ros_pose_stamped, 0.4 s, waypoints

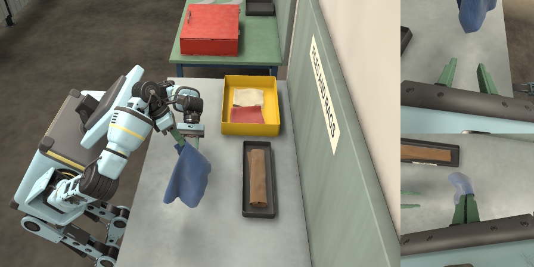R 531 -176 402, 50 -10 -86, 24 -94 25, 2. L 523 15 165, -1 -82 -57, -100 0 1, 41. Base. Camera 706 -1137 1276, -9 75 -65, 100 9 -3
right_pose: {position: {x: 0.5306, y: -0.1759, z: 0.4019}, orientation: {x: 0.953, y: 0.148, z: 0.246, w: 0.091}}
right_gripper: {position: 0.0023}
left_pose: {position: {x: 0.5231, y: 0.0151, z: 0.1651}, orientation: {x: 0.627, y: -0.626, z: 0.323, w: 0.332}}
left_gripper: {position: 0.0408}
base: {forward: 0.0000, left: 0.0000, turn_left: 0.000}

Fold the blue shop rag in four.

right_pose: {position: {x: 0.5316, y: -0.1743, z: 0.4030}, orientation: {x: 0.920, y: 0.291, z: 0.230, w: 0.129}}
right_gripper: {position: 0.0007}
left_pose: {position: {x: 0.5247, y: 0.0110, z: 0.1572}, orientation: {x: 0.627, y: -0.623, z: 0.330, w: 0.331}}
base: {forward: 0.0000, left: -0.0003, turn_left: 0.000}
